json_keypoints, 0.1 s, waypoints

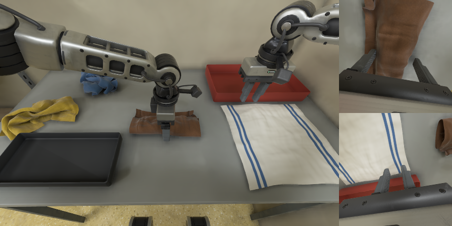R 452 -250 111, 0 0 -100, 0 100 0, 28. L 411 8 21, 0 0 -100, -100 3 0, 91. Base. Head 0 49. Camera 118 0 417, 66 0 -75, 0 -100 0
{"right": {"points": [451.6, -249.9, 231.5, 451.9, -273.9, 111.5, 451.8, -226.2, 111.4]}, "left": {"points": [411.5, 8.0, 140.8, 355.6, 9.2, 21.0, 466.5, 5.8, 20.6]}, "base": [0.0, 0.0, 0.000], "head": [-0.001, 0.850]}

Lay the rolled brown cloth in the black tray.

{"right": {"points": [451.8, -249.8, 231.8, 452.1, -273.8, 111.8, 452.0, -226.1, 111.8]}, "left": {"points": [411.7, 8.0, 132.8, 355.6, 9.3, 13.1, 466.4, 5.7, 12.5]}, "base": [0.0, 0.1, 0.000], "head": [-0.001, 0.853]}
